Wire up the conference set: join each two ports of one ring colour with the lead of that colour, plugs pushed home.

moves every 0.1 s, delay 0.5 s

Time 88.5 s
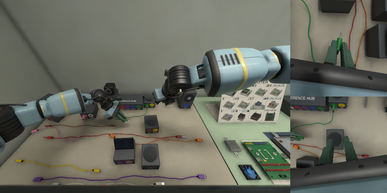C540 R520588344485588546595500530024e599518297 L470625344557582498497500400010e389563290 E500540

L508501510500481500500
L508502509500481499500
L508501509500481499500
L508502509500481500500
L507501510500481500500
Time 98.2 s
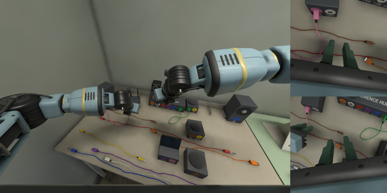C540 R520588345485588546595500530024e599518297 L481620356513588546596500472020e405559300 E500540

R499487480 L512502500501514499500
R499486476 L514503501501517499500
R498488479 L514503501502518499500
R499491485500499500500 L515503501502518499500
R500496492 L515503500501518499500
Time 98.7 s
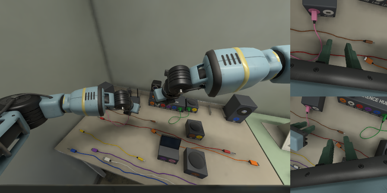C540 R520586342485588546595500530024e599517296 L483621356516588545594500465041e406559300 E500540

L515502500501518499500
L515503500501518499500
L515503500501518499500
R499500500 L515503500501518499500
L514503500501518499500
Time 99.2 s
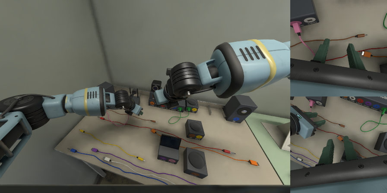C540 R520581333485588546595500531024e601513294 L491622357532586539578500437041e407560301 E500540

L514503499501519498500
L514503499501519498500
L514503499500518499500
L514503499500518499500
L513503500501518499500
